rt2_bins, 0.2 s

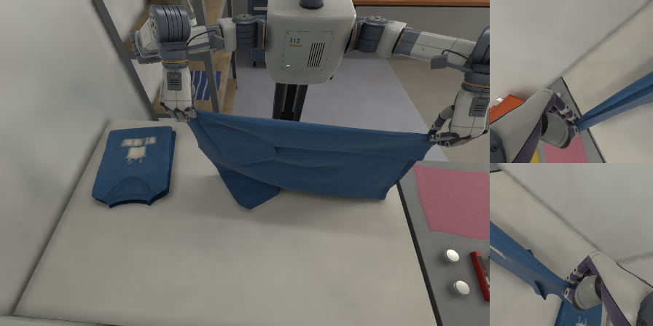R 491 -339 1153, -21 0 -98, 98 0 -21, 0, tips 15 32 124, 21 47 125, 5 46 125, -12 47 122, -28 49 109. L 527 296 1141, -21 0 -98, -98 0 21, 1, tips 16 -31 124, 21 -47 125, 3 -46 125, -12 -47 122, -28 -49 109. Base. Camera 950 -146 1641, -54 -6 -84, -8 100 -2

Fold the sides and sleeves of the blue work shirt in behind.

0 116 128 121 128 128 128 255 128 128 128 128 128 128 128 128 128 128 128 128 128 128 128 113 127 123 128 128 128 255 128 128 128 128 128 128 128 128 128 128 128 128 128 128 128 128 128 128
